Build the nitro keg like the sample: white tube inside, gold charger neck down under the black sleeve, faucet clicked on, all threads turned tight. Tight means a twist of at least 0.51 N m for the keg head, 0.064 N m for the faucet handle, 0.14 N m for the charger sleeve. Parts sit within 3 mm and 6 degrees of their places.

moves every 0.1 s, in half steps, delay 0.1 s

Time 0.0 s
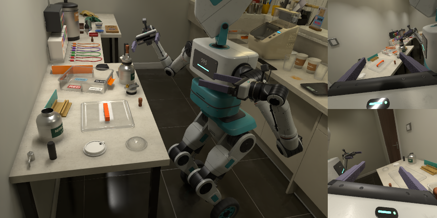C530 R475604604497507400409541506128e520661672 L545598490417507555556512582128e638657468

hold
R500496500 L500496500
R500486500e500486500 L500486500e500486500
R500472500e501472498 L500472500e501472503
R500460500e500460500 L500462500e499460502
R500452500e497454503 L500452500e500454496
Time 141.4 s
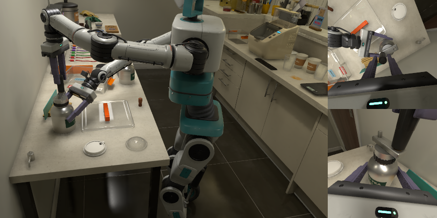C530 R390659498449546427418500557100e471609603 L391620509500600500497500400038e450564463

L500500500500400500500
L500500500500398500500
L500498500500398500500
L500498500500398500500
L500500500500398500500
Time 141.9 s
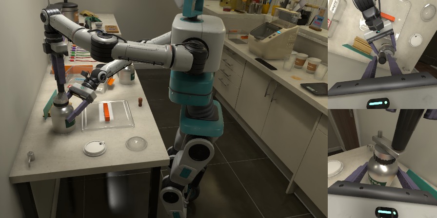C530 R390659498449546427418500557100e471609603 L391620509500600500580500440038e450564464

L500500500500400500500
L500500500500400500500
L500500500500398500500
L501500498500398500500
L501500498500398500500
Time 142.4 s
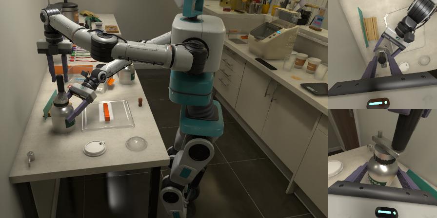C530 R390659498449546427418500557100e471609603 L391620509500600500595500530038e450564464

L500500500500398500500
L500500500500400500500
L502500501500400500500
L500500500500398500500
L500500500500398500500e501492498
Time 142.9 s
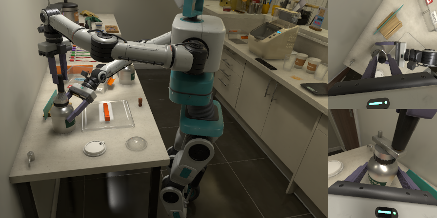C530 R390659498449546427418500557100e471609603 L391620509500600500530499595038e450564463

L500500500500398500500
L500498500499398502500
L500500500500400500500
L500500500500400500500
L500500500500400500500
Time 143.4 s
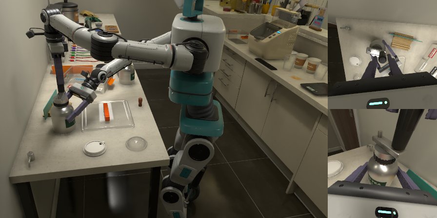C530 R390659498449546427418500557100e471609603 L391620509500600500439500579038e450563463

L500498500500412500500
L500498500500432500500
L500500500500462500500
hold
L502500501500498500500
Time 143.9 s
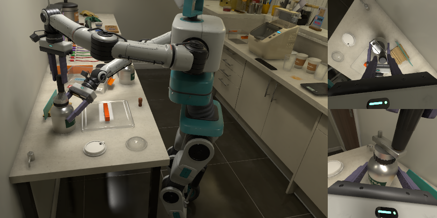C530 R390659498449546427418500557100e471609603 L391620509500600500408500539038e450563463

L502500501500500500484
hold
hold
hold
hold
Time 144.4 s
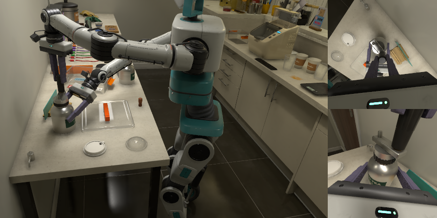C530 R390659498449545427418500557100e471609603 L391620509499600500408499539026e450563463

hold
L501500498499504497495
L501500498499528497500
L501500498500554500500
L503500499500578500500
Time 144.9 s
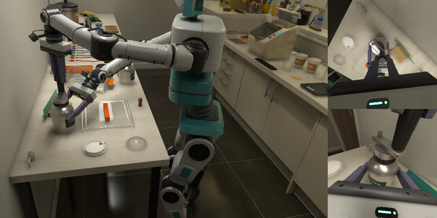C530 R390659498449546427418500557100e471609603 L391620509500600500418500557026e450563463

L500500500500594500500
L500500500498600499500
L500500500500600500500
L500500500500600500500
L500500500500600500500
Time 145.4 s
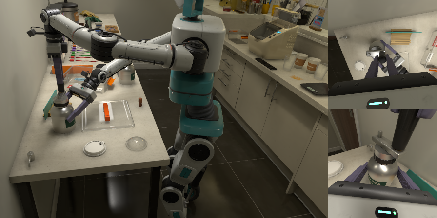C530 R390659498449546427418500557100e471609603 L391620509500600500496500600026e450564463

L500500500500602500500
L500500500500602500500
L501500503500600500500
L501500503500600500500
L501500503500602500500
